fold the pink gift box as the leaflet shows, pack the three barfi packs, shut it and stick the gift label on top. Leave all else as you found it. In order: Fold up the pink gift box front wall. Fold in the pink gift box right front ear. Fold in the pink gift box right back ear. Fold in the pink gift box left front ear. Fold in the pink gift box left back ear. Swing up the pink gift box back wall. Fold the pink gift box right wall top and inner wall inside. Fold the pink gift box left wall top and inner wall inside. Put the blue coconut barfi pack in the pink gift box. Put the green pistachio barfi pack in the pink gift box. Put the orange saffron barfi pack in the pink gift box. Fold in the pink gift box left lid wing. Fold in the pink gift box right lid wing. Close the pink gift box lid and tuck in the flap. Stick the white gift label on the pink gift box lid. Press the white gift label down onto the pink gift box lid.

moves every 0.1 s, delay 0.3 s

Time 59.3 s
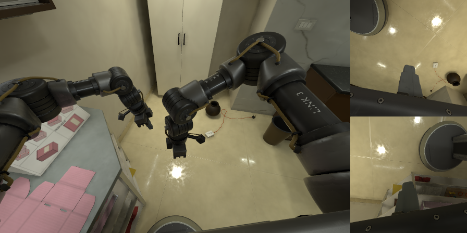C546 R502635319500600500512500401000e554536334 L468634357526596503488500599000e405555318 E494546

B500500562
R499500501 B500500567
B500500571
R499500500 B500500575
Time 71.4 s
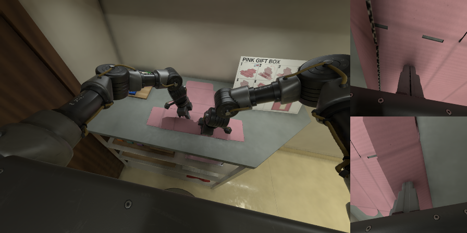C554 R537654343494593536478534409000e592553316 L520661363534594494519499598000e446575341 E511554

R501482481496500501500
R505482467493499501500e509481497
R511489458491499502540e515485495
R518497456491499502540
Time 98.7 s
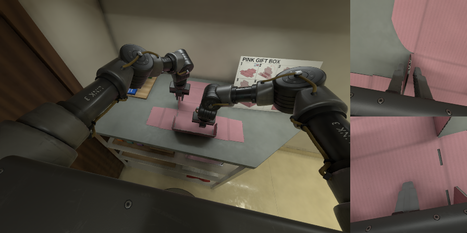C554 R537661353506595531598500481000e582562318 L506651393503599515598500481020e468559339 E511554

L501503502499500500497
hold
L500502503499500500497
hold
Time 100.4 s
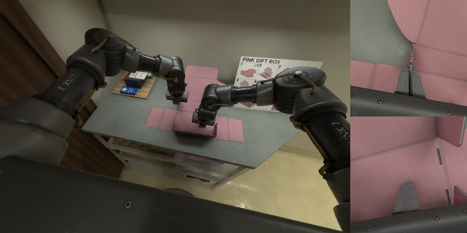C554 R536662352506595530598500481000e582562317 L503646379506593537598500482003e447551344 E511554

L499522486
L501521493
L502518499
L502515502498501500500
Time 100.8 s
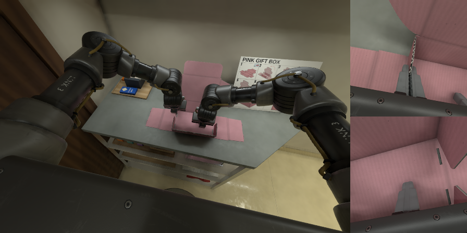C554 R537662353506595530598500481000e582562318 L501649370508589545598500482003e445554345 E511554

hold
hold
hold
R503496500498500501500
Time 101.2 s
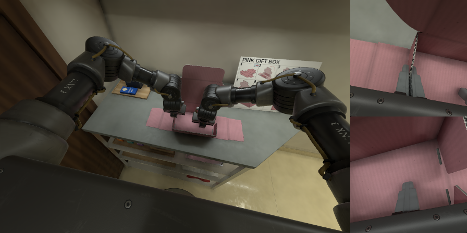C554 R537662354506595531598500481000e582563318 L501653367508590544598500481003e445556345 E511554

R505477497498501503540
R508459494498505505540
R511451489498510507540
R513453483497519511540
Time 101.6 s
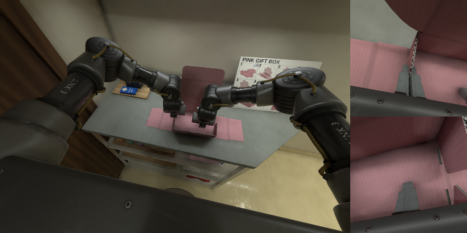C554 R537661352505595530598500481000e583562318 L501653367508590544598500481003e445557345 E511554

R515461482497527514540
R515474483497531513540
R513486487497532511540
R510495489496533509540e514499494 Le500503500
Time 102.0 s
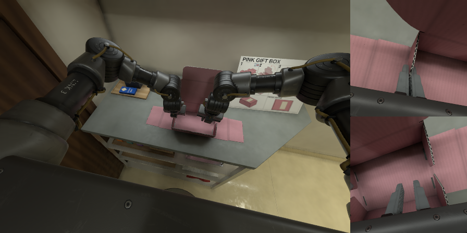C554 R540644347500596527594510467028e594551315 L501654367509590543598500481002e445557343 E511554

R508499490495535509539e509501496
R507501490495535509500
R508501490495535509500e508498496
R509503489495535508500e507494496 Le500501500
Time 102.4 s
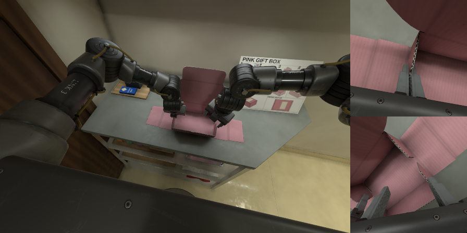C554 R545636341495597525568521430085e604548310 L501654367509590544598500481002e444557343 E511554

R508503489495535508500e508497496 Le501500500
R508503489495536508500
R508503490495533508500
R505502494497521505500
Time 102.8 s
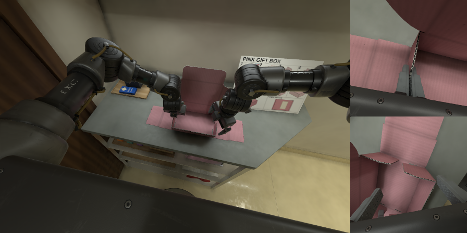C554 R549636337495598521524521405110e607547309 L501654367509590543598500481002e444557343 E511554

hold
hold
R499500500
hold
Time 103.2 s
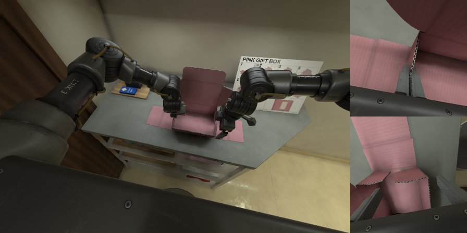C554 R552637333493598518480516403110e612550306 L501654367509590544598500481002e444557343 E511554

R499507500500500500500 L500504499501500500500
R498519500500501501500 L500506498505500499500
R499522506 L499507498506500499500
R502514516500501500500
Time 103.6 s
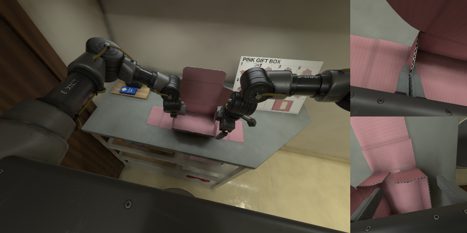C554 R552637333493598517479516403110e612550306 L501654367509590543598500480002e445557343 E511554

R504505524 L500504499500500500500
R505504524
R505506519
R503510511
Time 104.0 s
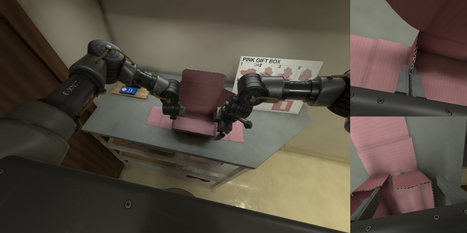C554 R551644336493598517478516404110e611555307 L501655366510587549598500480002e445558343 E511554

R501510505
hold
hold
R500502501
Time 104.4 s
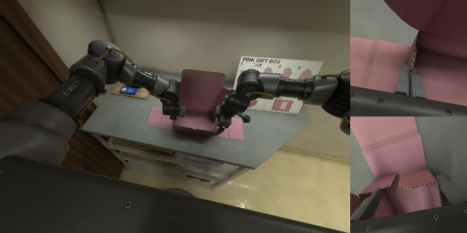C554 R553646343493598517478515404110e610556307 L501655367510586549598500481002e445559343 E511554

hold
R500502501499500500500 L500500501500500500500
hold
hold
L501501500
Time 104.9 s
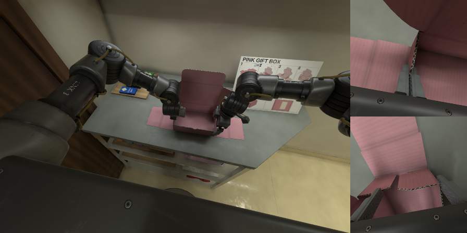C554 R553647343493598518478516404110e610557307 L501655367510586550598500481002e445559343 E511554

hold
L501501500500500500521
hold
hold
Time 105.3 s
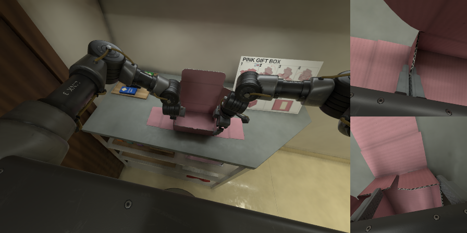C554 R553647344493598518478516404110e609557307 L501655367509586549598500481002e445558343 E511554

hold
R501502500499500500494 L499501500498501500500
R501501501 L499505497493501502500
R501501502 L499508494489502503500
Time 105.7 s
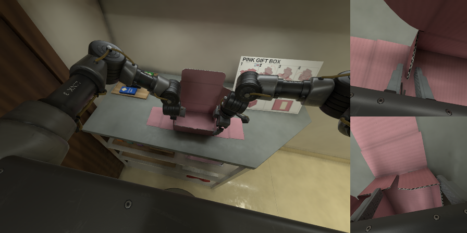C554 R553647344493598518478516404110e609557307 L501655366509586549598500481023e445559343 E511554

L500507494490502502500
L500504497493501501500
hold
hold
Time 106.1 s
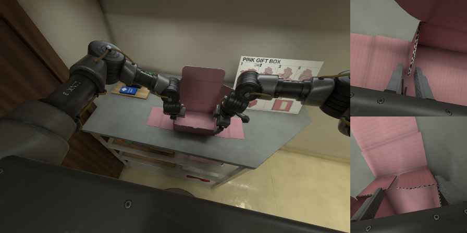C554 R553647344493598518478516404104e609557307 L501658365508591540598500479023e445559343 E511554

hold
L500501500500500500476
hold
hold
hold
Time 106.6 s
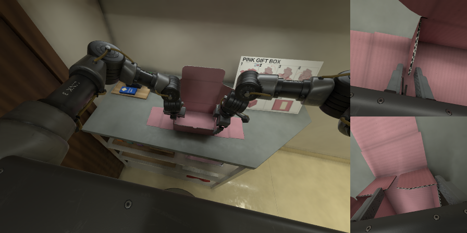C554 R553647344493598518478516404104e609557307 L501658364508593536598500479023e445559343 E511554

hold
hold
hold
hold
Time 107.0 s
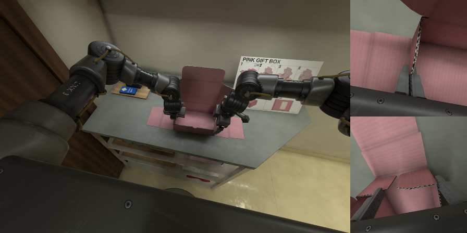C554 R553647344493598518478516404104e609557307 L501658364507593536598500479003e445559343 E511554

L500499499
L500498498
L500498498
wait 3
R506486503500495500460 L500500499500501500500
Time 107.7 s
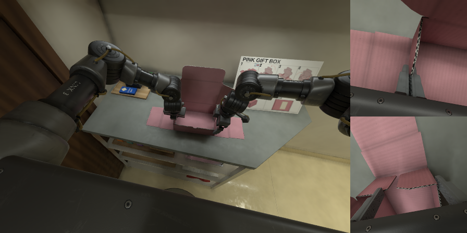C554 R553647344493598518478516404104e609557307 L501658364507593537598501480002e445559343 E511554

R513473506501488500460 L500501500500500500500
R528469506505479499460
R540477502509471499460
R547486500511467499460
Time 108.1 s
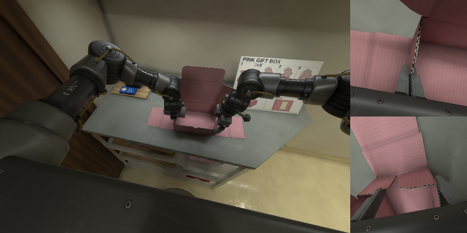C554 R555644345492598518483517403104e610556307 L501658363507593536598500480003e445559343 E511554

R546493499511467500460e547496460
R541500500511466500460e541501461 L500500500499500498500
R536505500512465501460e535506462 L499500500499500496500
R533510499511465501471e528510466 L499500500499500494500
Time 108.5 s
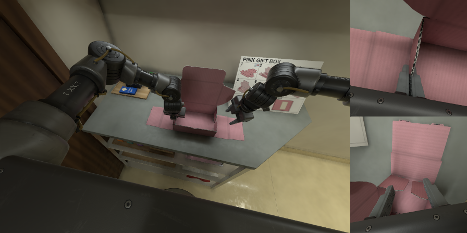C554 R570636346485596525521528406051e625549297 L501658364507593536598501480002e445559343 E511554

R533511499511466502500 L499500500498500493500
R534513499511466502500 L499500500498500492500
R534513499511465502500 L499500500499500492500
R533513499511465501500 L499500500499500492500
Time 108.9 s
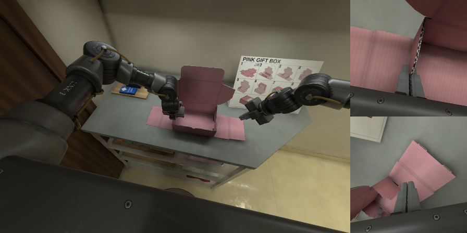C554 R585637346470591529561541432000e640550282 L500658364512593535598495480002e442559343 E511554

R530511500510468501500e500501500 L499500501499500493500
R519508500507480501500
R507503500503492500500 L499500500500500498500
R501501499
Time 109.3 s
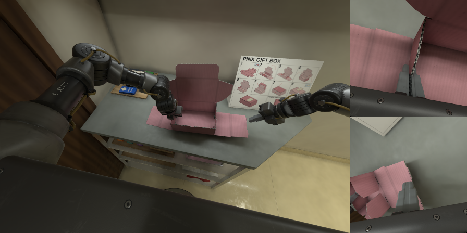C554 R598643346455586524582550474000e645554275 L500658364521592534597485480002e433560343 E511554

hold
R499499500500500500500 L500501500
hold
hold
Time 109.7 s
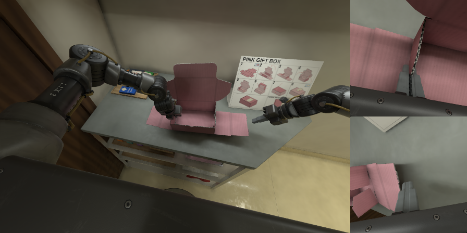C554 R602644346452585521585552486000e644554275 L500658364523591533596483480002e430561343 E511554

hold
hold
R499499499
R498498499
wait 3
R494513501499499500500
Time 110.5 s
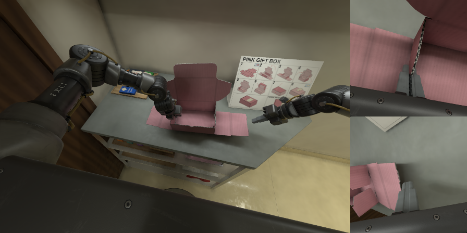C554 R602644345452585521585552486000e644554275 L500658364523591533596483480002e431561343 E511554

R487525502
R482532504498499500500
R481531505498499500500
R479526504
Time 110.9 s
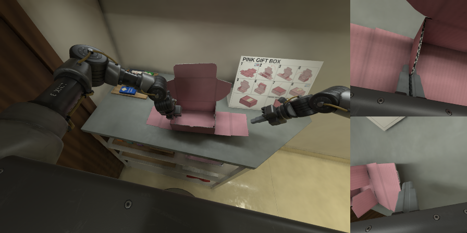C554 R600647346451585520585552487000e644555276 L500658364523591533596483480002e430561343 E511554

R479519503
R486508502 L500500500501500501500
R492499501501501500500 L501500500501500504500
R496494501 L501500500501500506500
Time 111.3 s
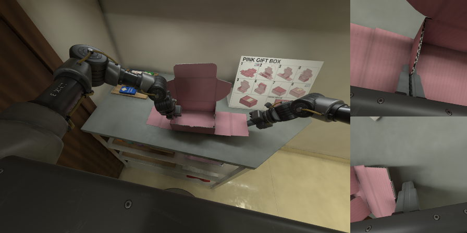C554 R592658347451585518585552487000e638563282 L500658364523591533596483480002e431561343 E511554

R497494501502501500500 L502500500501500506500
R496494501 L502501500501500506500
R493494501 L501502500501500507500
R492494501501501499500 L501503500501500508500
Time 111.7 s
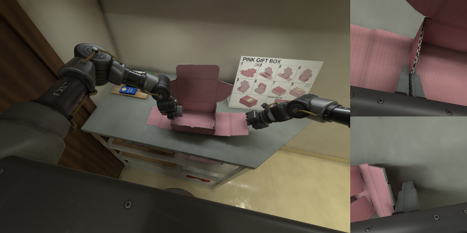C554 R589658348451585519585552486000e637564283 L500658364518592534597489480002e434560343 E511554

R492495501502501499500 L501503500501500508500
R492495502 L501504500501500508500
R491494502502501500500 L501504500501500507500
R487484503503502497500 L500504500501500506500
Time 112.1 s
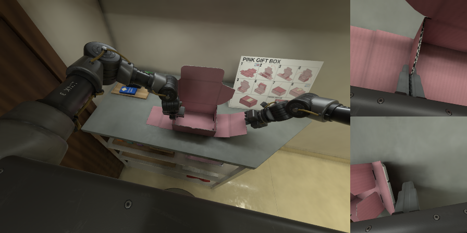C554 R586656348452585522585551486000e638563283 L501658364509593536598498480002e442560343 E511554

R484473503503502494500e500479503
R480467504504503491500
R477468504504503488500
R473471505504503486500
